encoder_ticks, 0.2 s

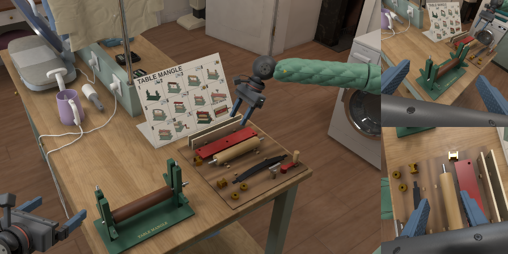R joints 96 55 -93 99 -65 70 -47, 806 -241 200, 3 50 -87, 100 -5 0, 51. L joints -45 83 62 119 -47 49 -41, 629 470 365, 53 -76 -37, -82 -58 0, 110. Torso joints 686. Base. Camera 1 536 1032, 64 -45 -62, -58 -81 -1
3143,2677,989,3179,1305,2839,1518,51,1533,2990,2755,3401,1513,2608,1581,110,686,0,0,2048

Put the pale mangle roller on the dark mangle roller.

3111,2685,984,3177,1287,2818,1498,51,1533,2990,2755,3400,1514,2609,1580,110,686,0,0,2048
